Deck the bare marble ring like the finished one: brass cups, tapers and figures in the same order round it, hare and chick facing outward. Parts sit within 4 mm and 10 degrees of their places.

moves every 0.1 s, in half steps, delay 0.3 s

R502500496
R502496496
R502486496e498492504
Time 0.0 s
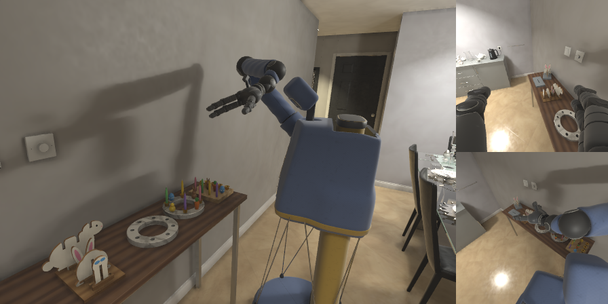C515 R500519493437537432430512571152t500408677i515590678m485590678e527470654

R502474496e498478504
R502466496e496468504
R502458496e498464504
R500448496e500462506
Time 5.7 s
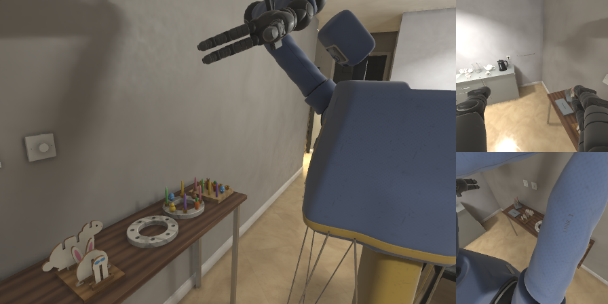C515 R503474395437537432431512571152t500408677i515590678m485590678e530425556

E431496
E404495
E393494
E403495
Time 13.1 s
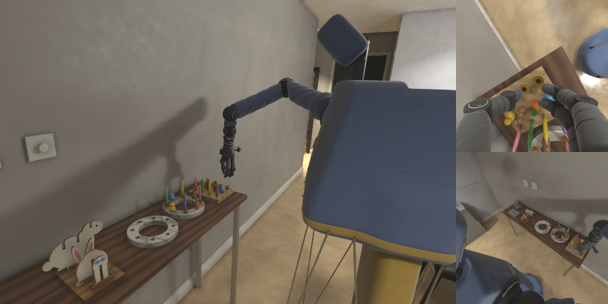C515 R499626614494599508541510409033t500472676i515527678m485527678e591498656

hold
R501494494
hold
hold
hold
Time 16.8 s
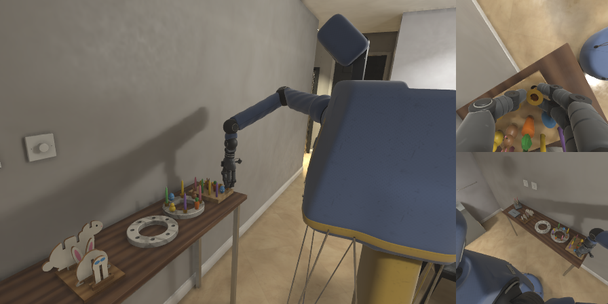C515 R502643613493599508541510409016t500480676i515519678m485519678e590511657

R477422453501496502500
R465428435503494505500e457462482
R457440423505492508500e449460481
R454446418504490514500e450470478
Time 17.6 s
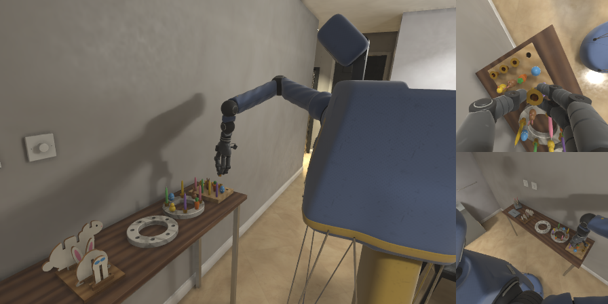C515 R490614593484598511546517413016t500480676i515518678m485519678e580495652

R449482407499488510500e430492467
R450488409498488504500e426492460
R450492409498490501500e424492457
R450492409498490501500e424496454
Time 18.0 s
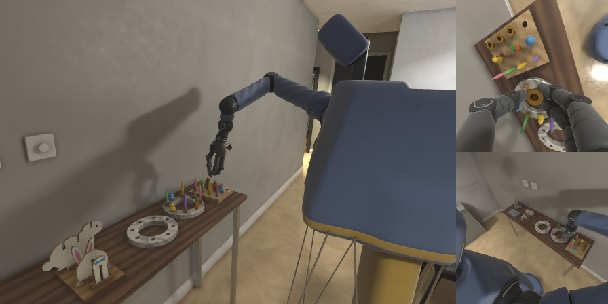C515 R478609573472595510551524417016t500480676i515518678m485519678e565491645

R449494407497490502500e427500450
R447496408497490502500e428504449
R449500411499490503500e429506446
R451504410499490503500e432506444
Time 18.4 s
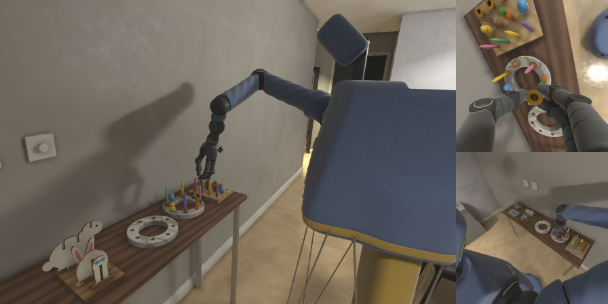C515 R466608553470595507557523422016t500480676i515518678m485519678e546488634

R450508409498488501500e434512443
R447508408498488501500e436516442
R448514410499488498500e435518437
R451520410498488494500e435522430
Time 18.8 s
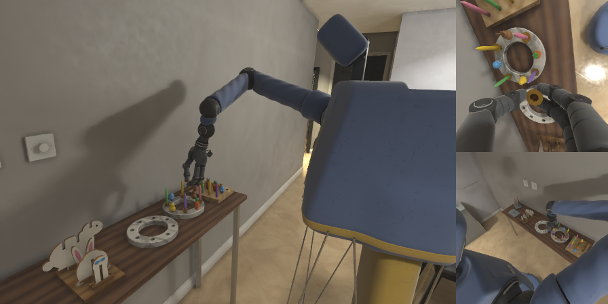C515 R455609533469595504563523426016t500480676i515518678m485519678e529487620

R449524411500490486500e431524421
R449530414500490478500e428530408
R450540416501490476500e430532400
R452546419500490478500
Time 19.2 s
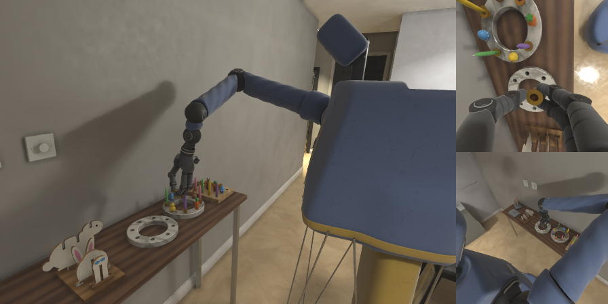C515 R443613513473596500571520432016t500480676i515518678m485519678e513490604

R455548420501492483500m500496498
R458550425502494484500
R467546438502494489500
R474540453500494493500
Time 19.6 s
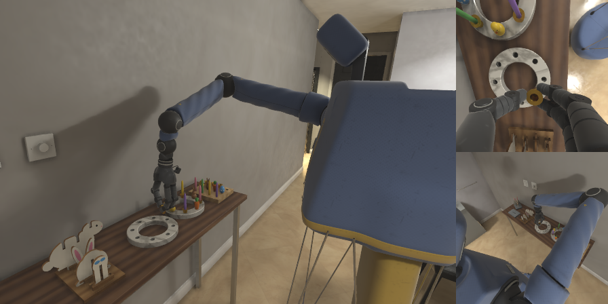C515 R432623495491600499578506438016t500480676i515518678m485519678e498497581

R488534474
R496526491
R502512499501500502500
R502502499
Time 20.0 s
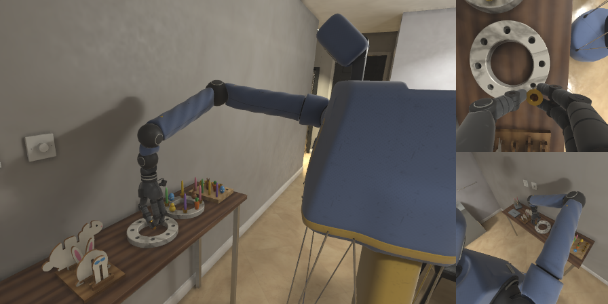C515 R425633482501600500581499441016t500480676i515518678m485518677e488506562

hold
hold
R501500497508500512500
R502504496514500522500e498484487
R504506495514500522500
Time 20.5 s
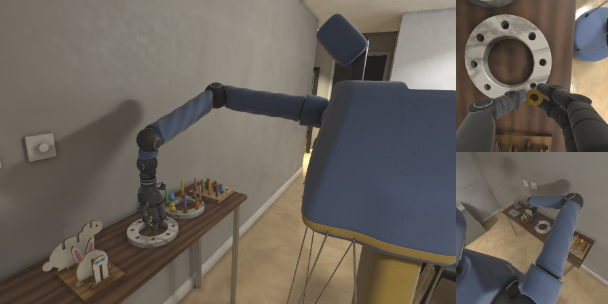C515 R425636482500600500581500441016t500480676i515518678m485518677e487509560

R502510496513500520500
R501516497508500512500
R502520499
R502520499
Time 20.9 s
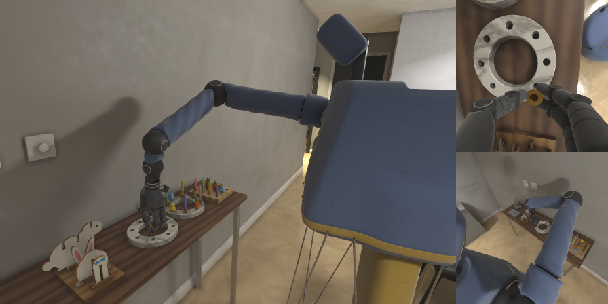C515 R424638482488599508580514442016t500480676i515518678m485518677e487506558

R502518499
R501514497
R502510496
R502506496
